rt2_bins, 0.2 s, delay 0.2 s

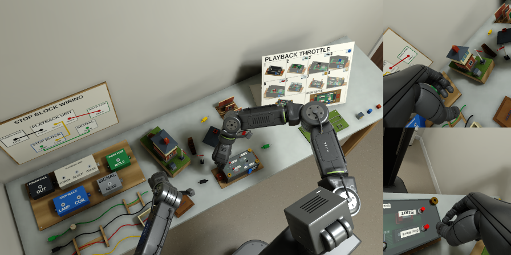R 470 -101 932, 0 0 -100, -49 87 0, 0, tips 21 36 100, 14 54 105, 5 38 58, -8 34 53, -18 33 47. L 497 173 1082, 1 0 -100, -94 34 -1, 24, tips 13 -21 104, 20 -57 105, 5 -58 105, -8 -34 55, -18 -33 50. Base. Camera 130 383 2256, 36 -33 -87, -64 -76 2

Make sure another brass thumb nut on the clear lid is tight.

0 128 128 128 128 128 128 232 124 121 130 128 128 128 128 127 130 128 128 129 128 128 129 128 128 128 128 128 128 179 128 128 128 128 128 128 128 128 128 128 128 128 128 128 128 128 128 128
